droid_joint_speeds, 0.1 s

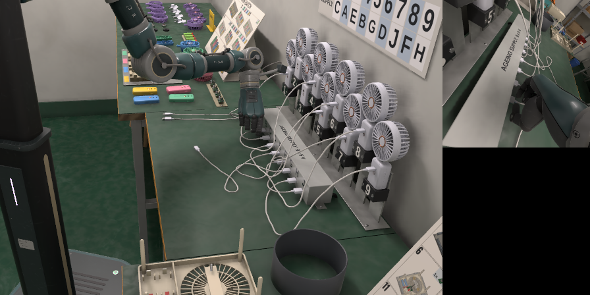R joints 8 19 38 67 -19 -98 124, 284 -560 816, 13 -6 -99, -96 -26 -11, 4, tips 16 33 106, 18 62 107, 6 43 72, -10 41 63, -21 39 57. Torso joints 877. Base. Camera -937 -695 1470, 85 17 -51, 22 -97 4

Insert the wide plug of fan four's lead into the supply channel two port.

[-0.05, -0.04, 0.01, 0.19, 0.00, -0.12, -0.04, 0.85, 0.000, 0.000, 0.000, 0.000, 0.000, 0.000, 0.001, -0.003, 0.015, 0.000, 0.000, 0.000, 0.001, 0.001, 0.012, 0.000, 0.000, 0.000, 0.00]
